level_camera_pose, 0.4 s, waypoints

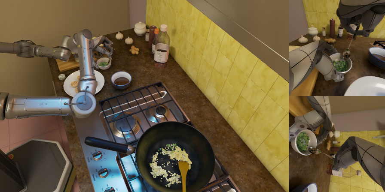R -177 770 1000, 75 66 -1, 9 -10 99, 0, tips 18 40 122, 20 55 124, 7 48 69, -11 46 61. L -246 873 1026, 51 76 -40, -72 12 -68, 76, tips 11 -5 134, 26 -100 136, 7 -94 135, -11 -47 60. Camera 1814, 1 76 65, 100 -1 0
R456692500575566499509490599000t500500500i500500500m500500500r500500500 L439718506551576460428512432076t500500500i500500500m500500500r500500500

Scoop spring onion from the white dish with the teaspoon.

R455698500577564499509490599000t500505498i501494497m500500499 L439718507551576460428512432061t501484500i500506500m500507499r500501500
